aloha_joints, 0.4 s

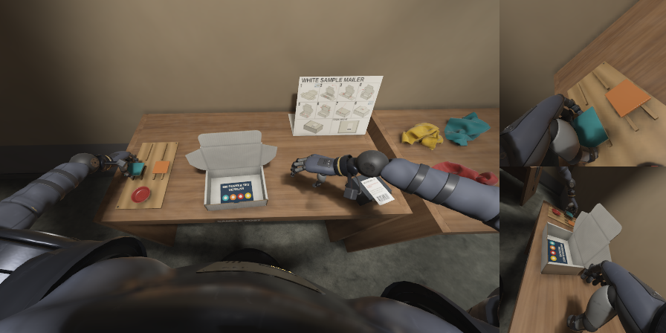R joints 63 62 -90 114 88 -31 -27, 441 -149 172, 4 13 -99, 36 92 14, 72, tips 15 3 124, 21 90 126, 4 90 126, -12 92 121, -27 93 108. L joints -4 66 -14 71 75 -29 -6, 455 608 57, 0 0 -100, -99 -16 0, 44, tips 15 -6 125, 15 -85 125, 6 -44 69, -10 -40 61, -21 -39 55. Torso joints 823. Base. Head 8 57. Camera 120 11 720, 53 8 -84, 14 -99 0
[-0.076, 1.150, -0.237, 1.245, 1.312, -0.512, -0.105, 0.46, 0.015, -0.006, 0.125, 0.015, -0.085, 0.125, 0.006, -0.044, 0.069, -0.010, -0.040, 0.061, -0.021, -0.039, 0.055, 1.096, 1.086, -1.568, 1.987, 1.531, -0.542, -0.465, 0.75, 0.015, 0.003, 0.124, 0.021, 0.090, 0.126, 0.004, 0.090, 0.126, -0.012, 0.092, 0.121, -0.027, 0.093, 0.108, 0.823, 0.000, 0.000, 0.000, 0.141, 1.001]

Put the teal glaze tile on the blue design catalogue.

[-0.444, 1.310, -0.051, 1.613, 0.984, -0.475, 0.447, 0.30, 0.016, -0.029, 0.123, 0.017, -0.064, 0.123, 0.006, -0.044, 0.065, -0.010, -0.041, 0.057, -0.021, -0.040, 0.052, 1.096, 1.087, -1.568, 1.988, 1.532, -0.541, -0.466, 0.75, 0.015, 0.003, 0.124, 0.021, 0.090, 0.126, 0.004, 0.090, 0.125, -0.012, 0.092, 0.121, -0.028, 0.092, 0.108, 0.823, 0.000, 0.000, 0.000, 0.141, 1.000]
